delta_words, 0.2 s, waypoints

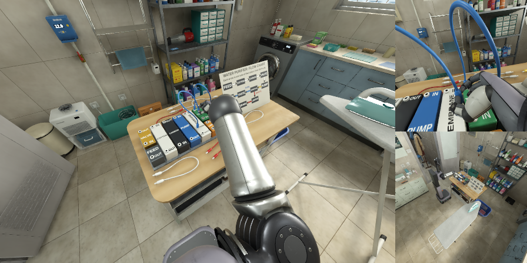R 2 482 595, -84 55 -6, -8 0 100, 4, tips 15 26 91, 15 48 92, 6 38 53, -8 36 47. Base. Head -28 48. Camera 1375, 0 74 67, 100 0 0

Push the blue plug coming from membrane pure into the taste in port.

R right 17 down 10 away 2 tipnear 1 cw 1 tipleft 7 close 4t502518490i504483489m500499501r500500500 B500500501 E505499
